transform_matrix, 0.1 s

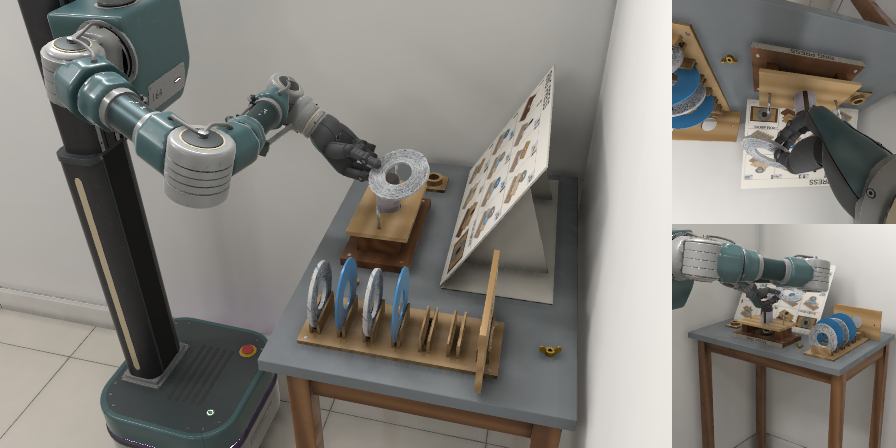R 550 -38 961, 93 -36 4, 18 35 -92, 2, tips 15 37 124, 23 54 125, 6 54 125, -10 42 56, -22 42 51. Base. Camera 842 -1023 1540, -29 77 -56, 95 32 -5
matrix: -0.317 0.177 0.932 0.550 -0.863 0.353 -0.360 -0.038 -0.393 -0.919 0.041 0.961; gripper: 0.002; thumb: 0.015 0.037 0.124; index: 0.023 0.054 0.125; middle: 0.006 0.054 0.125; ring: -0.010 0.042 0.056; little: -0.022 0.042 0.051
base: 0.000 0.000 0.000

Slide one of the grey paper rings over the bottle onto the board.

matrix: -0.118 0.009 0.993 0.524 -0.983 0.142 -0.118 -0.011 -0.142 -0.990 -0.008 0.953; gripper: 0.000; thumb: 0.017 0.057 0.116; index: 0.022 0.046 0.122; middle: 0.005 0.043 0.119; ring: -0.011 0.042 0.056
